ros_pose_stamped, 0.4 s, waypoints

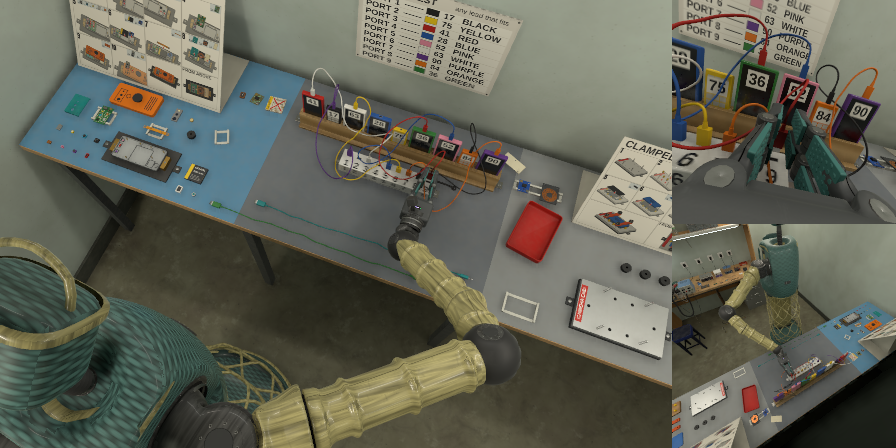R 924 -261 899, 99 14 0, 14 -99 0, 15. Base. Camera 183 -372 2242, 33 19 -93, 51 -86 0
pose: {position: {x: 0.9238, y: -0.2607, z: 0.8995}, orientation: {x: -0.705, y: -0.049, z: -0.705, w: 0.051}}
gripper: {position: 0.0151}
base: {forward: 0.0000, left: 0.0000, turn_left: 0.000}

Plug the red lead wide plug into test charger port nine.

pose: {position: {x: 0.9235, y: -0.2626, z: 0.8818}, orientation: {x: -0.706, y: -0.049, z: -0.705, w: 0.051}}
gripper: {position: 0.0000}
